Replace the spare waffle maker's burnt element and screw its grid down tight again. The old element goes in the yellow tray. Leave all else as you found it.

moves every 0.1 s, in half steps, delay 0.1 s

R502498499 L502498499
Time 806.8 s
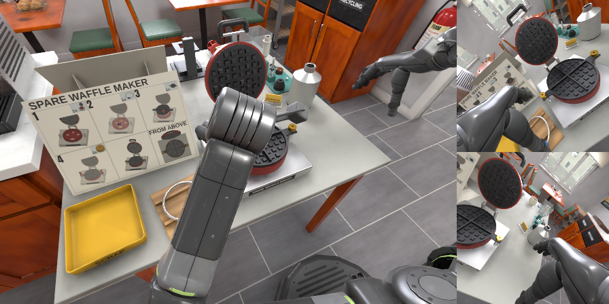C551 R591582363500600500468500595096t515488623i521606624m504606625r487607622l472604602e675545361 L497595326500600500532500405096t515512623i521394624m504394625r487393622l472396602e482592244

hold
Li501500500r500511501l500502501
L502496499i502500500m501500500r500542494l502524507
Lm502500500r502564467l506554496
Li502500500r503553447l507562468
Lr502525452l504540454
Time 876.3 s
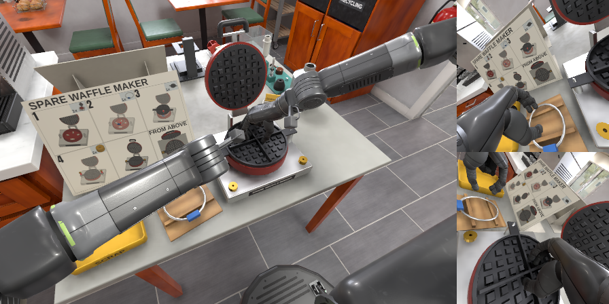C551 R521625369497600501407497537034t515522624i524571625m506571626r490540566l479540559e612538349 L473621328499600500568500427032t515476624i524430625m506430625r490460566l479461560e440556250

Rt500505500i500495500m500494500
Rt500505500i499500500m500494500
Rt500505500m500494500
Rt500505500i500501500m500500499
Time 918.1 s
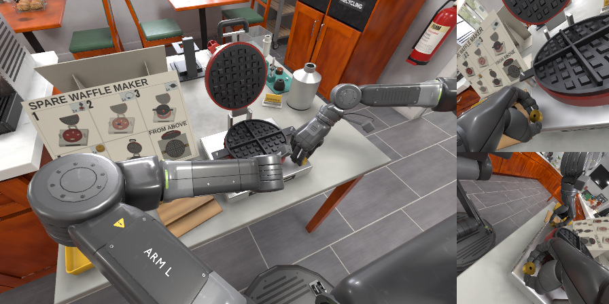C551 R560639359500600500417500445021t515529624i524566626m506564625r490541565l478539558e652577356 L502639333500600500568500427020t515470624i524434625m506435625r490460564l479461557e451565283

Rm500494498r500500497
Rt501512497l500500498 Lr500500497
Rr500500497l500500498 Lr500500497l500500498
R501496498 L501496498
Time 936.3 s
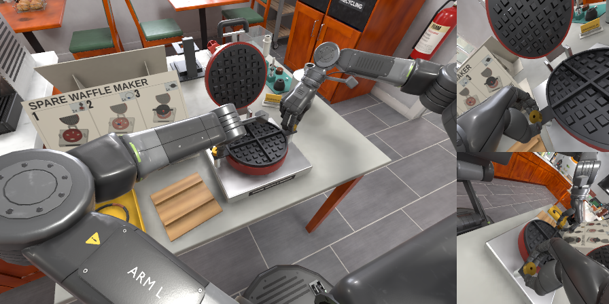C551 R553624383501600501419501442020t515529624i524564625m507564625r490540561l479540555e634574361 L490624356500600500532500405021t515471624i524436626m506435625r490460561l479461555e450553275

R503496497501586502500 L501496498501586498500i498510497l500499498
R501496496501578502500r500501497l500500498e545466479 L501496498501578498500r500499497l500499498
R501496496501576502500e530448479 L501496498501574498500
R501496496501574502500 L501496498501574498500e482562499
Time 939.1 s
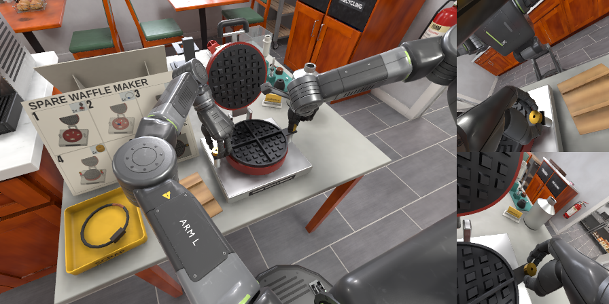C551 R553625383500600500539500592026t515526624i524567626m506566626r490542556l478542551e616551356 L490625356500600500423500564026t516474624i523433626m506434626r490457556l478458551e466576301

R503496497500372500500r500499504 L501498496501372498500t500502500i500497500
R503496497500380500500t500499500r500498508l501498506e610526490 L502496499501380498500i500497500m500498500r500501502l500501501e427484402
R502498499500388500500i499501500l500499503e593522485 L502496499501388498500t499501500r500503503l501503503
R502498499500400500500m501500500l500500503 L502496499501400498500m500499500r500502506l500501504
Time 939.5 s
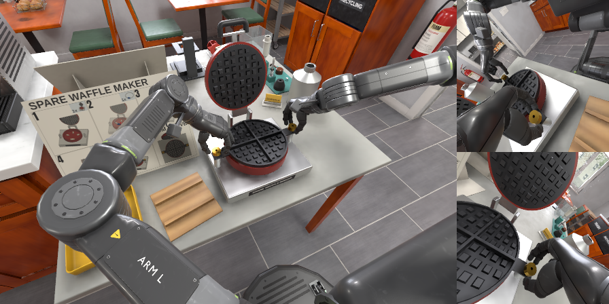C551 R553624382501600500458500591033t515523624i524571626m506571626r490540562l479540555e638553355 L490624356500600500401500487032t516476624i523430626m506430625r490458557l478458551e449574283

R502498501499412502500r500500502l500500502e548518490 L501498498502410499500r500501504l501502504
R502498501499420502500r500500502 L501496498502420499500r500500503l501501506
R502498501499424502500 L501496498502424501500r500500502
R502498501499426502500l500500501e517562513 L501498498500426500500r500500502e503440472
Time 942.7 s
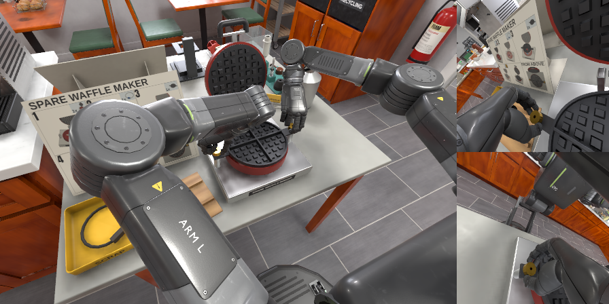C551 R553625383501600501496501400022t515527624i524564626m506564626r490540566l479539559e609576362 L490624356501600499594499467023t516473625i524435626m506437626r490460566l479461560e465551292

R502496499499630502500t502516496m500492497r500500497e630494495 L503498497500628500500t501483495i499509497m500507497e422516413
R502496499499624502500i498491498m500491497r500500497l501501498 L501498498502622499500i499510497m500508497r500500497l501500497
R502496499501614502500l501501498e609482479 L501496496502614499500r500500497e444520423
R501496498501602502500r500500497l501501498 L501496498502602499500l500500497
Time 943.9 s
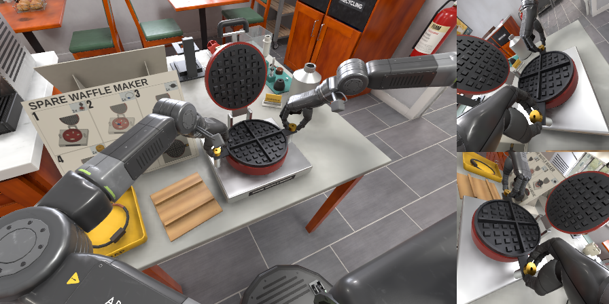C551 R553625383500600500409500542019t514529624i524563626m506563626r490541557l479541552e649558353 L490625356500600499434500425020t516471624i524436625m506437625r490459557l479459552e441571268

R501496496502576501500r500502499l500501499e479502509 L503496497500576500500r500498499l500499499
R501496496502580501500 L501498498500578500500
R501496496501592498500 L501496498500592500500
R499496496501606498500 L501496498502606501500
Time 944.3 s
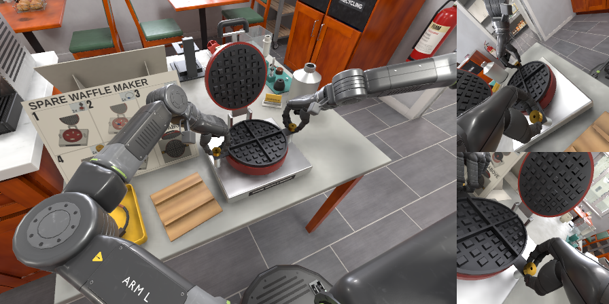C551 R553625383499600500443500582019t514529624i524563626m506564626r490543556l478542551e646556354 L490625356500600499405500469020t516471624i524436625m506437625r490457556l478458551e444578276

R499498498501618498500e391472513 L501498498500616500500e572508595
R499496498502626501500 L501498496500626500500
R499496498501630498500e374488506 L501498496499630502500e597490596
R499496498501624498500 L501498498499624502500e595470579
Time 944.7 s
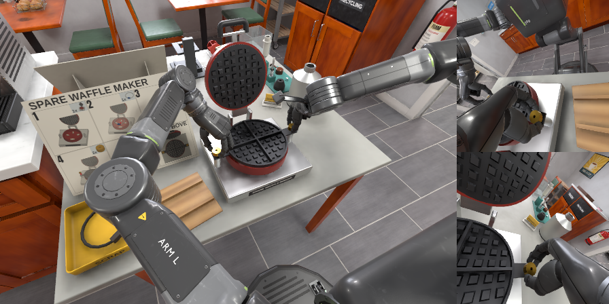C551 R553625383499600500520500598019t514529624i524563625m506563626r490543556l478542551e627551356 L490625356501600500412500548020t516471624i524437625m506437625r490457556l478458551e457580294

R499496496501586498500 L501496498499586502500
R499496496501540498500 L499496498499538502500e533478523
hold
hold
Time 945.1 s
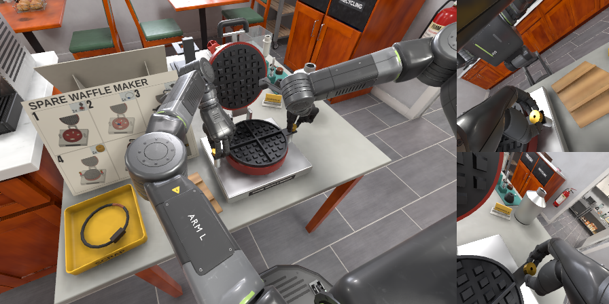C551 R553625383500600500564500577019t514529624i524563625m506563626r490543556l478542551e612552356 L490625356501600500445501584020t516471624i524436625m506437625r490457556l478458551e469576304

hold
hold
R499496496500498500500t503513497i498493498m500493497 Lt500487497i498508498m500506498
R499496496500496500500t501505499i499497499m500497499 L499496498500498500500t500495499i499503499m500502499
R499496498500488500500t500499500i500501500m500501500 L499496498500488500500t500501500i500499500m500499500
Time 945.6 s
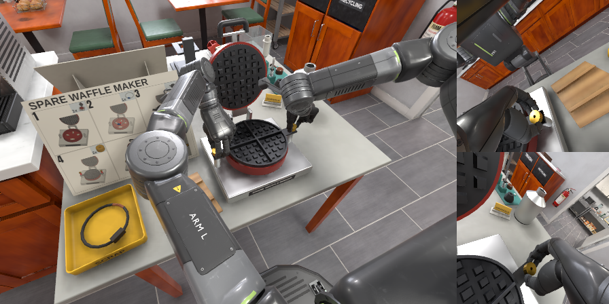C551 R553625383500600500564500577020t515529624i524564626m506564626r490543556l478542551e612552356 L490625356500600500445500584020t516471624i524436626m506437625r490457556l478458551e470575304

R501496498500474500500m500501500 L501498496500474500500
R501496498500436500500t500498500i500501500m500502500e550492499 L501498496502436501500t500502500i500499500m500499500
R501498498500400500500t500498500i500502500m500502500 L501498498501400502500t500502500i500498500m500498500
R501498496500376500500t500495500i500506500m500505500r500500501l500500501e613506497 L499498498500376500500t501505500i500494500m500494500r500501501l500500501e413498415
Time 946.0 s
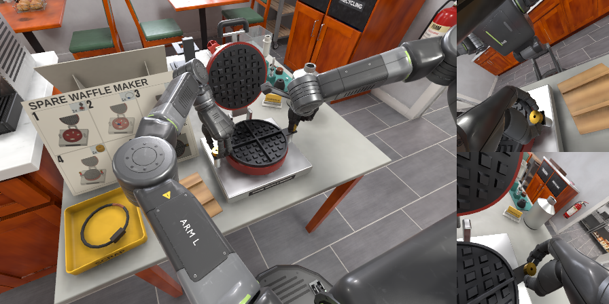C551 R553625383500600500539500592024t515526624i524565626m506566626r490543556l478542551e616551356 L490625356499600500423499564025t515474624i524434626m506435626r490457556l478458551e466575301

R503498497500372500500t500495500m500505499r500498504l500498504 L501496498501372498500t500504500m500494499r500502504l500502504
R505498497500380500500t500498500r500499503l500499503e610528490 L501496496501378498500t500502500m500496500r500501503l500501503
R504498499500390500500r500498506l501498505e593522485 L501496496501388498500t499500500i499499500r500502506l501502505
R502498501499400502500r500499505l500500503e566514484 L501498498502400499500r500501504l501500503
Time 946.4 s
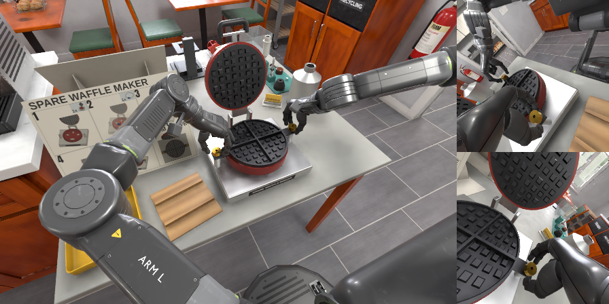C551 R553625382501600500458501591034t515522624i524571626m506571625r490541559l478541554e638554355 L490625356499600499401499486034t516477624i524429626m506429625r490458559l478460554e450574284

R502498501499412502500r500500504l500500503 L501498498502412499500r500500504l500500503
R502496501499420502500r500500502l500500502 L502496499502420499500r500499503l500500502e481464447
R502498501499424502500m500499500r500500502 L502498499500424500500r500500502e493450463
R500498500499426502500e517562513 L502498499500426500500r500500502e503438474
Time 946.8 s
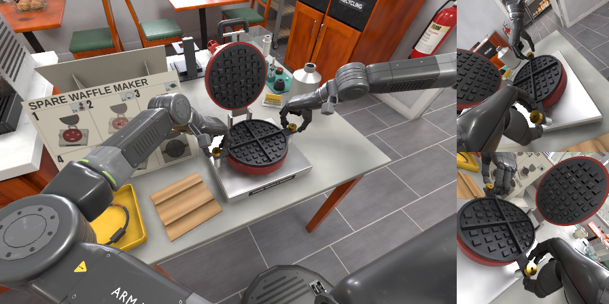C551 R553625382501600500414501551033t515523624i524571626m506571625r490541564l478540558e648557353 L490625356500600499426499432033t515477624i523429626m506429626r490459564l478460558e443569271

R500498500499428502500r500500502l501500501e508582519 L502496499502428501500r500501501l501500501
R502500499500428500500e494588521 L503498497502428501500r500501501
R502498501500428500500 L501498496500428500500r500501501e522448504
R502498499500426500500l500499501 L501498496500428500500l500501501e512484511
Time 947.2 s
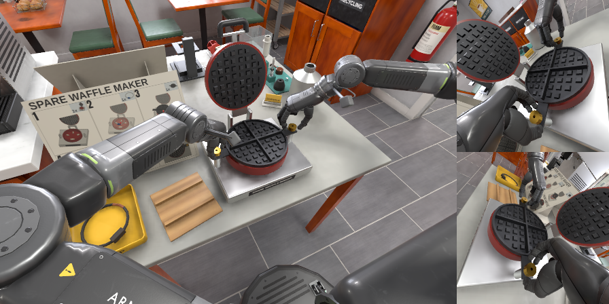C551 R553624383500600500400500504033t515523624i524571626m506570625r490541566l479540559e650571356 L490625356500600500467499406033t515477624i523429626m506429626r490460565l479460559e445557267

R501498498500426500500 L501498498500426500500e500516516
R499498498502424501500 L500498500500422500500e504522530
R500500500502410501500 L500498500500410500500
R500500500500394500500 L502498501500394500500e546478568
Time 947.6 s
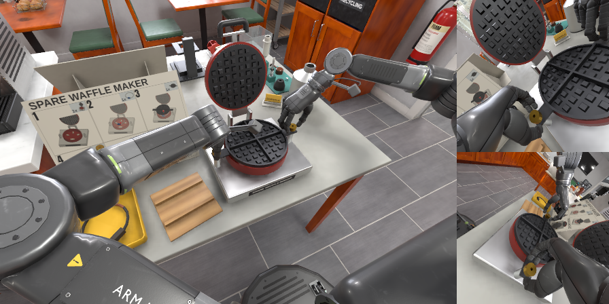C551 R553624383500600500411500454033t515523624i524571626m506570625r490541566l479539560e642577359 L490625355500600499518499402033t515477624i523429626m506429626r490460566l479461560e446556270

R500498500501382498500 L502496501502382501500
R501498498501374498500 L501496498499374502500e577474591
R501498498501372498500 L501498496499372502500
R499498496501374498500e376472490 L502496499499374502500e583500586
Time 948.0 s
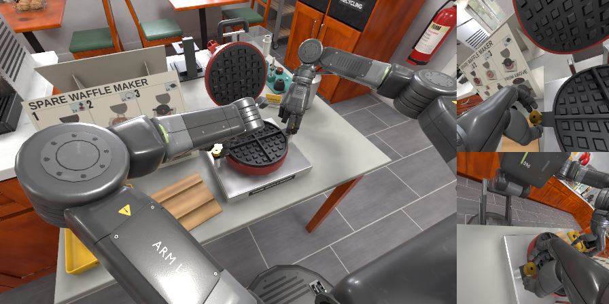C551 R553625383499600500472500404033t515523624i524571626m506570625r490541566l479539560e621580363 L490625356501600500584499445033t515477624i523429626m506429626r490460566l479461560e457552284

R499496496501410498500 L503498497498410501500
L503498497498456501500
R502496499503490497500
Re492492498
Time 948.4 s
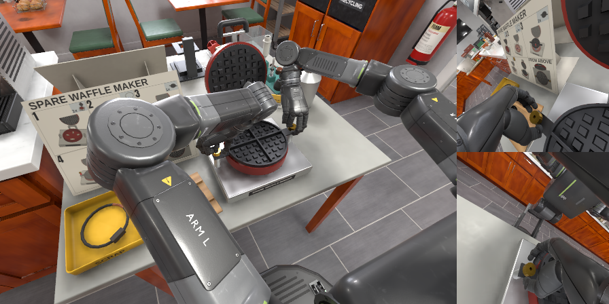C551 R553625383499600499522500403033t515523624i524571626m506570625r490541566l479539560e605576362 L490625356500600500600500493033t515477624i523429626m506429626r490460566l479461560e468553295

hold
hold
R501498498500500500500
Rt500504500i499494499m500496500 Lt500496500i500505500m500505500
Lt500495500i500506500m500506500
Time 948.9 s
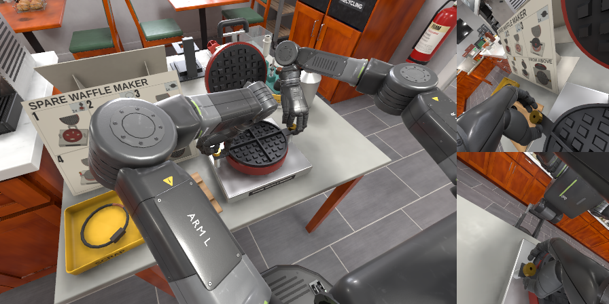C551 R553624383500600500523500403033t515523624i524571626m506570625r490541566l479539560e605575361 L490625356500600500600500493033t515477624i523429626m506429626r490460566l479461560e468553296

R501500498500502500500t500504500i500494500m500496500 Li500506500
R501500498500504500500t500503500i500496500m500496500 L501498498500502500500t500496500i500506500m500506500
R501498498500506500500t500499500i500501500m500496500 L501498498500506500500t500501500i500504500m500506500
R502498499500508500500m500496500 L501498498501510498500t500498499i500502499m500502499
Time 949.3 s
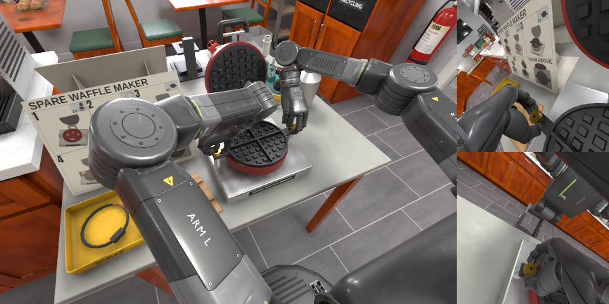C551 R553625383500600500522500402024t515527624i524566626m506566625r490541566l479539560e605575361 L490625356500600500600500493024t515473624i524435626m506434626r490460566l479461560e468553296

R502498499500528500500t500502500i500498500m500499500 L501498498501530498500t501491498i499505498m500503498r500499498l500499499
R502498499502572501500t501509498i499494499m500497498r500500498l500500498e560502508 L502498499500570500500t501484495i499507497m500505496r500500497l501500497e461492459
R502498499502608501500t501514497i499492499m500495498r500500497l501500497 L502498499500608500500t501485496m500506497
R502498499501626502500t502514496i499492498m500493497e624498502 L501496496502626501500i499507498r500500497l501499497e423506414
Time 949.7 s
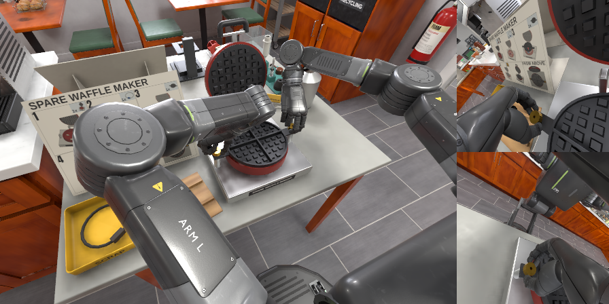C551 R553625383501600501499501400023t514527624i524565625m506565625r490541566l479539559e610576362 L490625356500600499595499470022t516473624i523436625m506436625r490459564l479461558e464552292

R502498499499628502500t503514496i499492498r500500497l501501497 L501496496502626499500t501485496i499509498m500507498r500500497l501500497
R502496499499622502500t503515496m499492497r500500497e620488484 L501496496502620499500t501484496e434524414
R501496498499614502500l501500498 L501496498500612500500m500508497r500500497l500500498e451518427
R501496496501600502500r500500497l500500498 L501496498500598500500l500500498
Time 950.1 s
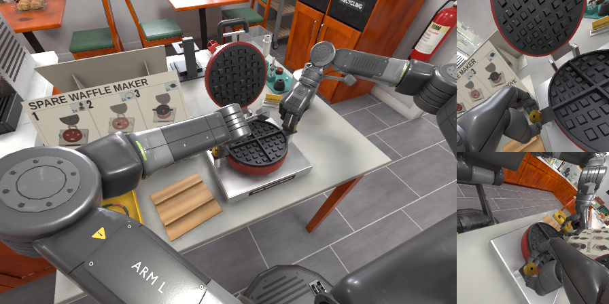C551 R553625383501600500425501434020t514529624i524564625m506564625r490541562l479540556e634575361 L490625355500600499541499409021t515471624i524435626m506435625r490460561l479461555e450555275

R501496496501586502500 L501496498501586498500e475520462
R501496496501578502500t503515496r500500497l500500498 L501498498501578498500i498510497r500499498l500499498
R501496498501576502500e533448478 L501498498502576499500
R501496498501576502500r500501498l500501498 L501496498502574499500e482564499
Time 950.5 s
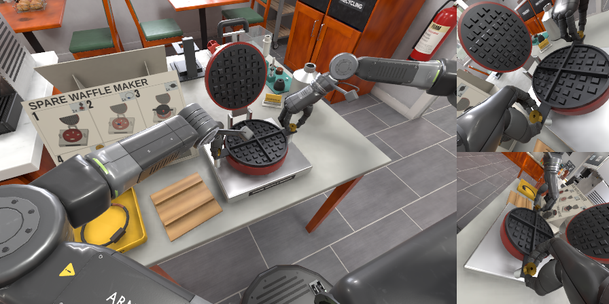C551 R553625383501600500400501490020t514529624i524563625m506563625r490540559l479540553e647569357 L490625356500600499480499402021t515471624i524435626m506435625r491460559l479460553e444558267

R501496498499574502500 L501496498501576498500r499499498l500499499e483586510
R501496496500574500500 L501498498500576500500e492588523
R501496496500574500500m500494498r499501499l500501499e487462493 L501498498500574500500
R501496496500576500500e484494504 L501496498502574501500r500498499
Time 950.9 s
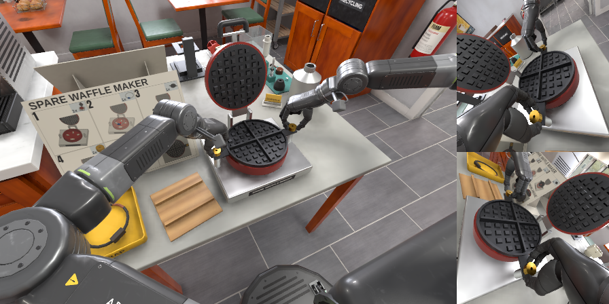C551 R553625383500600500408500540020t514529624i524564625m506564625r491541557l479541552e649558353 L490625356500600500435500424021t515471624i523436626m506436625r490459556l478459551e441572268

R501496498499576502500 L501496498502576501500
R501498498500584500500t504514496i498491497m500493497r500501499 L501498498500584500500
R499496498501596498500 L501498498500596500500
R499496498501610498500 L501498498500610500500
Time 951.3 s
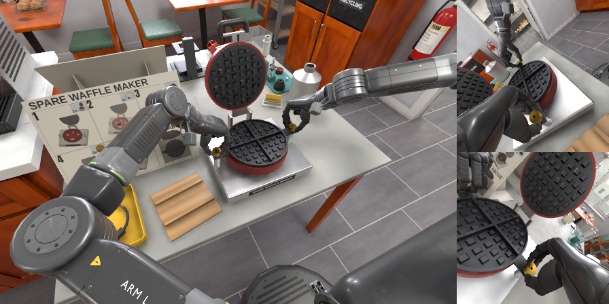C551 R554625383500600499440500580020t514529624i524564625m506564625r490542556l478541551e645556354 L490625356500600500406500467021t515471624i523436626m506436625r490457556l478459551e445579277

R499496498500622500500e387474514 L501498498502620501500e577500601
R501496498502626501500 L501498498500624500500
R501496498501622498500e381490504 L501496498499620502500
R499496498501612498500 L501498498499610502500e585470570
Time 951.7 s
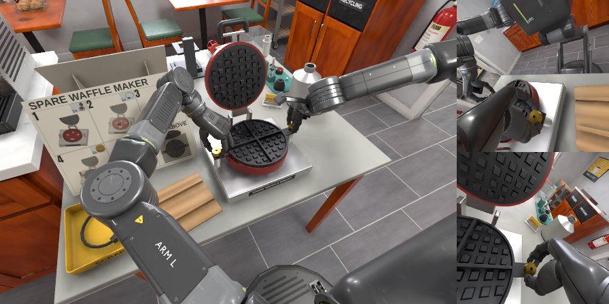C551 R553625383499600500515500599020t514529624i524564625m506563625r490543556l478541551e626551356 L490625356501600500410501543021t515471624i523436626m506436625r490457556l478459551e458580295

R499496496501578498500 L501496498501576502500e559462544
L501496498501536502500
R501496496498510499500
R501496498498502499500 L499496496499500502500
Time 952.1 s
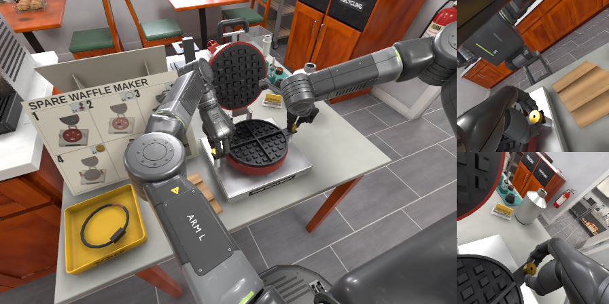C551 R553625383500600501564499577020t514529624i523563625m506563625r490543556l478541551e612551356 L490625356501600500445501583021t516471624i523436626m506436625r490457556l478459551e469576304

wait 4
L501496496
hold
hold
Rt502509498i499495499m500497499 Lt500490497i499505498m500504498
